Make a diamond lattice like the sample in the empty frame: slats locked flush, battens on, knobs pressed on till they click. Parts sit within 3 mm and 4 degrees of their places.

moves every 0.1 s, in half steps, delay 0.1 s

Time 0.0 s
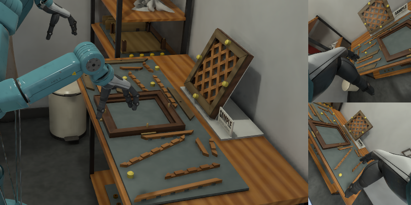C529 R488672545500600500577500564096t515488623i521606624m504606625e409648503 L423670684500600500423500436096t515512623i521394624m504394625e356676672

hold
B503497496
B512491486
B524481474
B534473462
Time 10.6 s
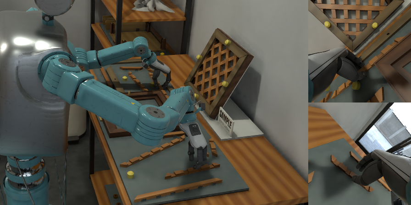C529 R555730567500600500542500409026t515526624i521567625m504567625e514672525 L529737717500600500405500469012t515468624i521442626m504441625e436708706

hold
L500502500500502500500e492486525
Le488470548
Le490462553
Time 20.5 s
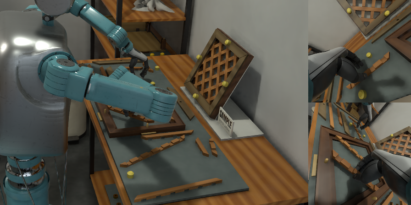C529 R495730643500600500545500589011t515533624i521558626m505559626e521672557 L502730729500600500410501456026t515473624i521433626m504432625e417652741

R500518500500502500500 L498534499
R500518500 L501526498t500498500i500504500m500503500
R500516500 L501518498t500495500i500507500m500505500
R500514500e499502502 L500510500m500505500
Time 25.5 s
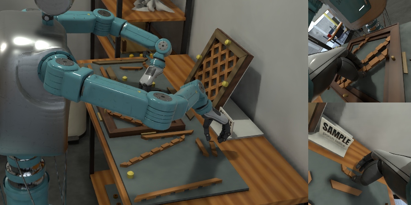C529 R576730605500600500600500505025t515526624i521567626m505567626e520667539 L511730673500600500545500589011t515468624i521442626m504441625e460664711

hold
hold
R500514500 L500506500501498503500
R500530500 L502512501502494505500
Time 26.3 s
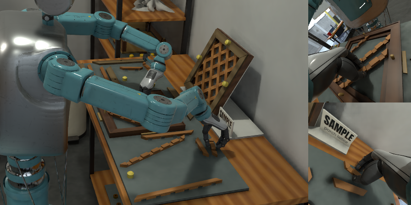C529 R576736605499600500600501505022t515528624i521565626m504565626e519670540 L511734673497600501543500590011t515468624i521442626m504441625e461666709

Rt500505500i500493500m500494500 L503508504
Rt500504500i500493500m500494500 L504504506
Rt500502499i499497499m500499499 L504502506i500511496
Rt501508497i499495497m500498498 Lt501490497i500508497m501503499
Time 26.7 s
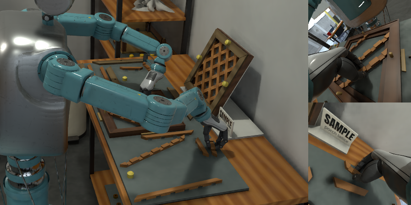C529 R576737605500600500600500505013t515531625i522559627m504559626e519670540 L512735674497600501543500590011t515468624i521442626m504441625e462667708

R500502500t501514496i499493497m500498498 Lt500497499i500503499m500501500
Rt501515496i500492497m500496499 Lt500501500i499499500m500499500
Ri500491497m501496498 Lt500501500i499498500m500498500
Rt501513496m501495498 L501500503t500501500i500498500m500498500
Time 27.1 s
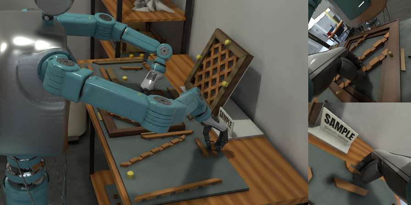C529 R576737605500600500600500505011t515533624i521559626m504560626e519671540 L512735674497600501543500590014t515469625i521441626m504440625e462668708

Lt500502500i500498500m500497500
L500500500t500505500i500493500m500495500
Lt500504500i500492500m500495500
Lt500502500i500495500
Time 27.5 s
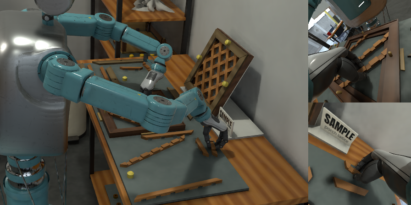C529 R576737605500600500600500505011t515533624i522559626m505560625e519671540 L512735674497600502543500590022t515473625i521436626m504436625e462668708

hold
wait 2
R500478500e504484497 L500478500499500497500
R500454500e504472491 L498454504496498494500t501500500
R495438502500498500500 L499442520498486495500
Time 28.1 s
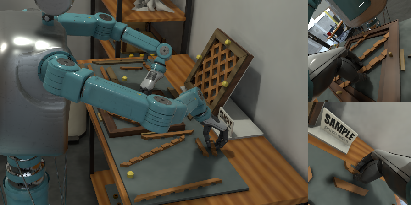C529 R576736605500600500600500505011t515533624i522559626m505560625e519669540 L512734674498600501543500590026t514474625i521432626m504433626e461667709

R480440506500494500500 L500448538499472497500
R443458517500480500500 L502468565498454499500e456476554
R404480529500466500500 L500488587499438502500e442484561
R382492537498458499500 L500498598499432502500e436492560
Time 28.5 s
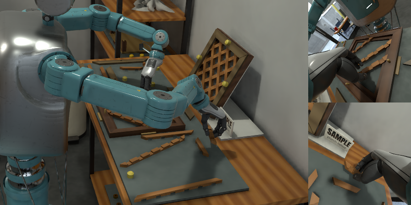C529 R568724608500600500599500515011t515533624i522559626m505560625e519664534 L512723685500600500519500598026t515474625i521432626m504433626e451660722

R377498538500456500500 L500500596500432500500e432496554
R375502537499456502500 L500500596500430500500e433494547
R373502537499456502500 L500500596500430500500e436492540
R373502538499456502500 L500500598501432498500e441492536
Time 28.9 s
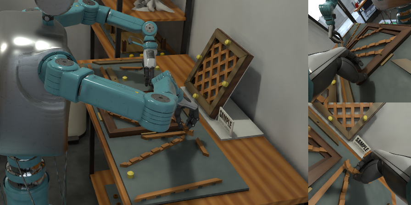C529 R542723615501600500589499545011t515533624i522559626m505560625e518664531 L512723705500600500467500595026t515474625i521432626m504433626e437659732

R374502539499456502500 L501500598501432498500e446492529
R374502539499454502500 L500500596500432500500e451492523
R374502539501454503500 L500500596500430500500e460490518
R373502537501456503500 L500500596501430498500e464488516
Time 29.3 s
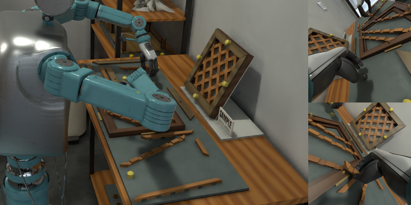C529 R515723623501600500570500572011t515533624i522559626m505560625e519666537 L512723726499600500425500567026t515474625i521432626m504433626e427657737

R379504535500458500500 L500500596501432498500e468486511
R406518528500466500500 L502500597500432500500e481484507
R439532520499478502500t502513496 L502500597500430500500
R471532510 L500500596500430500500
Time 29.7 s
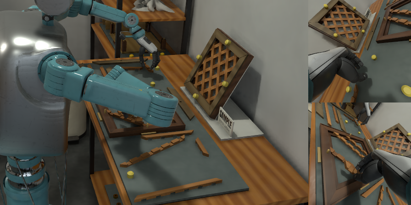C529 R494725629501600500549499587011t515533624i522559626m505560625e521669546 L512723744500600500404500528026t515474625i521432626m504433626e423655739

R490522502 L500500596503432499500
R498512499 L501504594502432501500
R502506501 L503510586502438501500
L502524556502460501500
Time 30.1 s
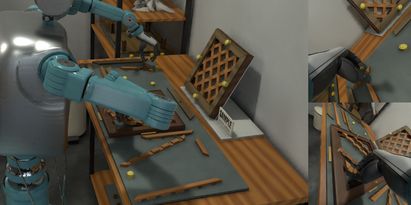C529 R490730631500600500546500589011t516533624i522559626m505560625e520673548 L512724765500600499403500477026t515474625i521432626m504433626e424652738

R500500500500498500500 L499534524503482499500
L500528504
L502516501500500500500
hold
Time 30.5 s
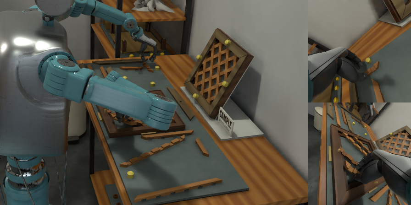C529 R490730631500600500545500589011t516533624i522559626m505560625e520673548 L512729772500600500409500459026t515474625i521432626m504433626e428655737

hold
hold
R500506500
R502512501
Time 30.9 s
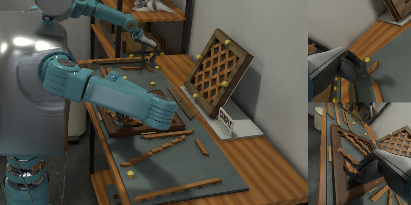C529 R490730631500600500545500589011t516533624i522559626m505560625e520673548 L512730772500600500409500459026t515474625i521432626m504433626e428655737

R500516500
R500518500
R500516500
R500512500e498500499
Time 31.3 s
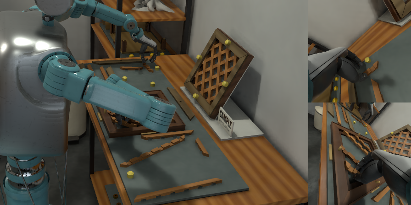C529 R490734631500600500545500589011t516533624i522559626m505560625e519676548 L512730772500600500409500459026t515474625i521432626m504433626e428655737

R499508497e498498499
R497504496
hold
R499500497t502510497i499493498m500497499
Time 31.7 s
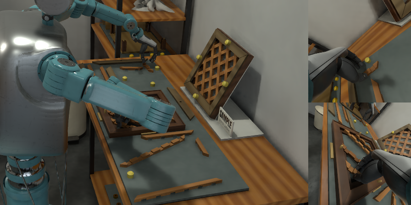C529 R489735630500600500545500589011t516533624i522559626m505560625e519676548 L512730772500600500409500459026t515474625i521432626m504433626e428655737

R499500497t500503499i500498499m500499499
Rt500499500i500501500m500501500
Rt500499500i500501500m500501500
Rt500498500i500502500m500502500
Rt500498500i500502500m500503500
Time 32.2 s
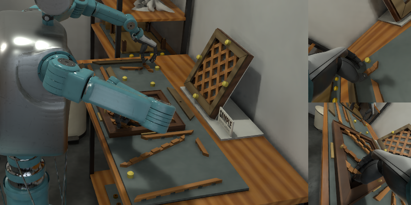C529 R489735630500600500545500589015t516531625i522561626m504561626e519676547 L512730772500600500409500459026t515474625i521432626m504433626e428655737

Rt500495500i500507500m500506500
Rt500496500i500506500
Rt500498500m500503500
Ri499501500
hold
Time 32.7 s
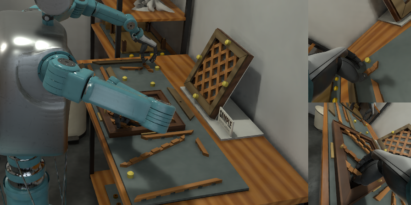C529 R489735630500600500545500589025t515527625i521567626m504567626e519676547 L512730772500600500409500459026t515474625i521432626m504433626e428655737

hold
L508516502500498500500
L516530503
L513532502500498500500
L505520503
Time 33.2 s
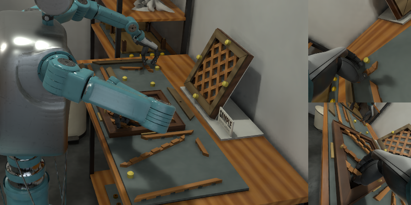C529 R489735630500600500545500589025t515527625i521567626m504567626e519676547 L514734773500600500409500458026t515474625i521432626m504433626e431658736

hold
L502504501
L504504502
L507500503
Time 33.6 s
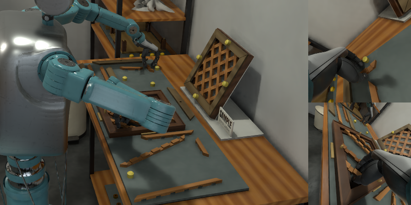C529 R489735630500600500545500589025t515527625i521567626m504567626e519676547 L515736773500600500409500458026t515474625i521432626m504433626e432660735

L505492503
L500488500
L490484497
L484484492
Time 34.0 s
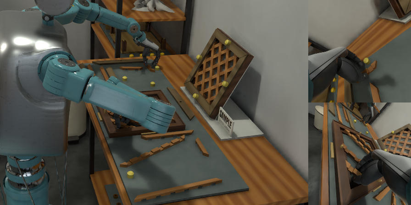C529 R489735630500600500545500589025t515527625i521567626m504567626e519676547 L515734773500600500409500458026t515474625i521432626m504433626e432659735

L487484494
L495486497
L500490500
hold
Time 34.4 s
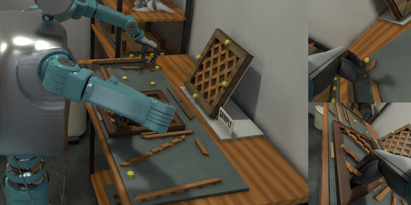C529 R489735630500600500545500589025t515527625i521567626m504567626e519676547 L513731772500600500409500458026t515474625i521432626m504433626e429656736

L500498500
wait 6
L498500499
hold
L499500502
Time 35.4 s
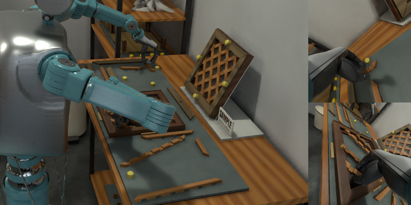C529 R489735630500600500545500589025t515527625i521567626m504567626e519676547 L513730772500600500409500458026t515474625i521432626m504433626e429656737

hold
hold
L504502502500498500500
L505506503500496500500
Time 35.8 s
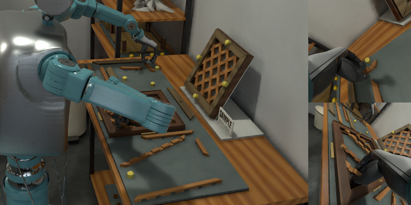C529 R489735630500600500545500589025t515527625i521567626m504567626e519676547 L513730772500600500409500458026t515474625i521432626m504433626e429656737

L504514502
L501522503
L500526500
L500524500t500497500i500505500m500503500
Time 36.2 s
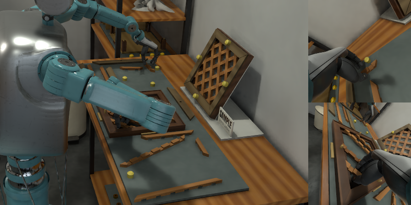C529 R489735630500600500545500589025t515527625i521567626m504567626e519676547 L514733773500600500410500456026t515474625i521432626m504433626e431658736

L500518500t500494500i500507500m500506500
L500510500i500508500
L500504500t500495500i500508500m500506500
Lt500495500i500508499m500506500
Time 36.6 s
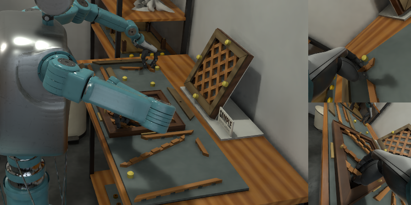C529 R489735630500600500545500589025t515527625i521567626m504567626e519676547 L514737773500600500410500456016t516469625i521439626m504438626e432660735

Lt499500500i500502499m500506500
Lt500494498i500506498m500501499
Lt501488496i500508497m500501498
Lt501483495i499510497m501502498
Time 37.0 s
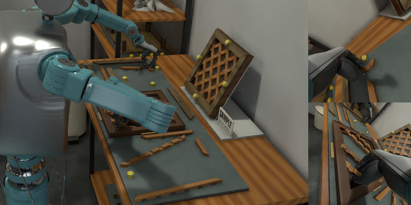C529 R489735630500600500545500589025t515527625i521567626m504567626e519676547 L514737773500600500410500456013t515470625i521442626m504442626e432660735

Lm501504498
Lt501486495i499510496
R500498500 L500496500t502486496m500504498
R500480500 L500478500
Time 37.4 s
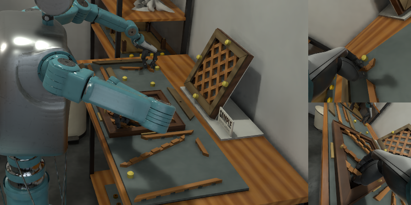C529 R489735630500600500545500589025t515527625i521567626m504567626e519676547 L514737773500600500410500456011t515468624i521442626m505441625e432660735

R501458498500498500500t500499500 L500456500
R507446490500492500500 L501442494500504500500
R519448480500482500500 L502440483500514500500e482466509
R536468457500462500500 L501458456500536500500e480478510
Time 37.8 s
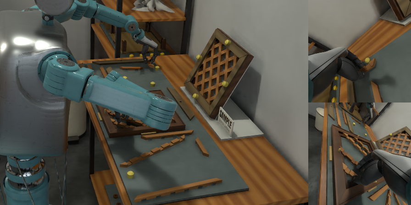C529 R490728629500600500543500590026t515526625i521567626m504567626e520671546 L514729772500600500410500457011t515468625i521443626m504441625e429656736

R549488439498446499500 L503478430500556500500
R554496435499442502500 L502492423500562500500
R551498440501446503500e471436426 L503498426500560500500
R551500445502450501500e475444450 L503502430499558502500
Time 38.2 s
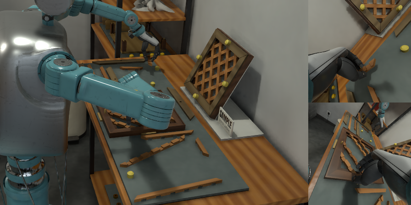C529 R499724618500600499510501600026t515526625i521567626m504567626e516659526 L514723760500600501400500490011t515468625i521443626m504441625e425654738

R550500447500452500500e479468461 L503502435499554502500
R548500447498452499500e482500469 L503500435498552499500
R549500444498448499500 L501500429498558499500
R552500438500442500500 L502500423500564500500
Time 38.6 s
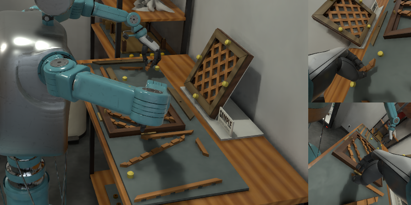C529 R510723607500600500475500597026t515526625i521567626m504567626e511652517 L515723746500600500405500530011t515468625i521443626m504441625e426657738

R553508437500442500500 L504502418499566502500
R548518441500446500500 L503500415499568502500
R533524460499462502500 L502500412500570500500e552506476
R513528482497482501500 L503500415500570500500e555502469
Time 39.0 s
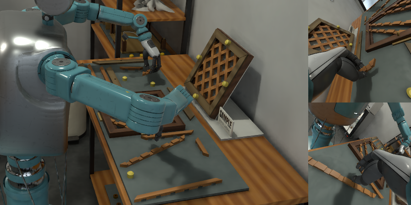C529 R522726593500600501436499577026t515526625i521567626m504567626e511657515 L515723726500600500435500576011t515468625i521443626m504441625e435661733

R502524496498494499500 L503500415500570500500e562506463
R500516500 L503500415500570500500e560508458
L502500414499570502500e564506451
L502500412499570502500e565504443
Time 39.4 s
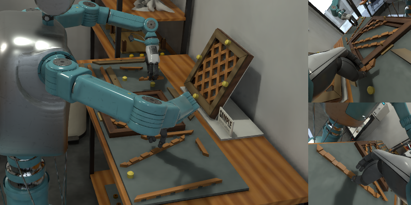C529 R522729592500600501432499574026t515526625i521567626m504567626e511658516 L516723710501600500475500597011t515468625i521443626m504441625e445662727

L504500413500570500500t503485496e564504436
L503502415500568500500e561504429
L501514429502558501500
L500530449502542501500
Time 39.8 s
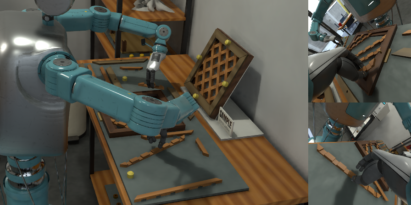C529 R522730591500600500432500574026t515526625i521567626m504567626e511658516 L517723692500600500526500596011t516468625i521442626m504441625e458663714

L501534471500522500500
L503526490500508500500
L500514500
L499508502
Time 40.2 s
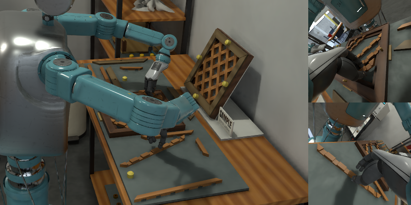C529 R522730591500600500432500574026t515526625i521567626m504567626e511659516 L517729684500600500546500589011t516468625i521442626m504441625e464666705

hold
hold
hold
R498516499 L502504501
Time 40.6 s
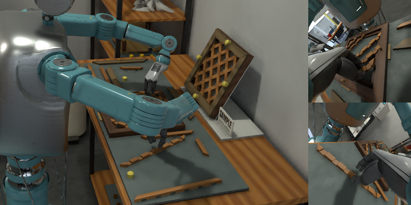C529 R522730591500600500432500574026t515526625i521567626m504567626e511659516 L517730685500600500545500589011t516468625i521442626m504441625e464667705

R498530499 L504510502
R500532500e505506509 L503516499
R500526500t500503500i500496500m500497500 L501518498
R500518500t500506500i500493500m500495500 L500516500
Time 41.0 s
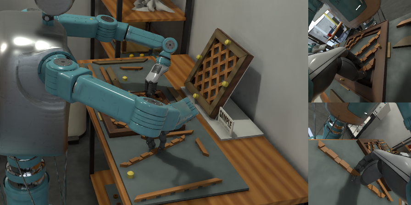C529 R522736591500600500432500574025t515527625i521566626m504566626e512660518 L517733685500600500545500589011t516468625i521442626m504441625e464668703

R500512500i500493500m500495500 L500514500
Rt500505500i500493500m500494500 L501508503
Rt500505500i500493500m500494500
Rt499500500i500497499m500494500 L503500504
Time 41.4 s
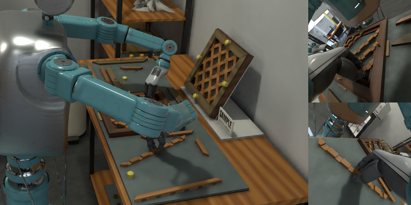C529 R522737591500600500432500574014t515531625i521560626m504560626e512661518 L517735685500600500545500589011t516468625i521442626m504441625e465669702

Rt500504499i500495498m500499499 L503500504t501489497i499508498m500503499
Rt501510497i500493497m500499498 Lt500496499i500503499m500501500
Rt501516495i500491497m500498498 Lt500501500i500500499m500499500
Rt501516495i499490497m500497498 Lt500501500i500499500m500499500
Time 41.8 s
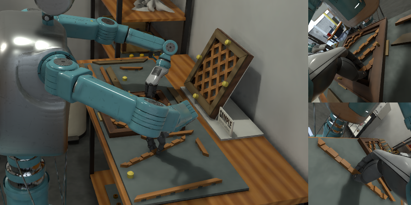C529 R522737591500600500432500574012t515531625i521558626m504559625e512661518 L518735685500600500545500589012t516468625i521441626m504441626e465670701

Rm500496498 Lt500502500i500498500m500498500
Lt500502500i500498500m500497500
Rt502514496 Lt500505500i500494500m500494500
Lt500504500i500493500
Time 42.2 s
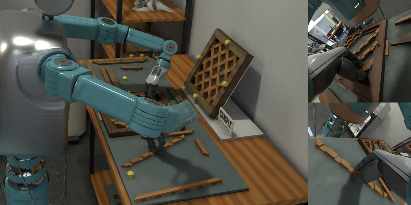C529 R522737591500600500432500574011t515532624i521558626m504559625e512661518 L518735685500600500545500589018t516471625i521439626m504438625e465670701

Lt500502500i500495500
hold
hold
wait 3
R500478500 L500478500
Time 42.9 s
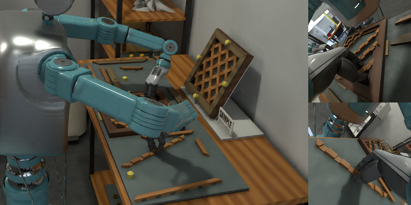C529 R522737591500600500432500574011t515532624i521558626m504559625e512661518 L518735685500600500545500589026t516474625i521433626m504433626e465670701

R499454502 L499456502500498500500m500499500
R497440505500504500500 L490444511500486500500
R494442517500510500500 L479450521500472500500e454464578
R483458554500530500500 L463468535500456500500e428470598
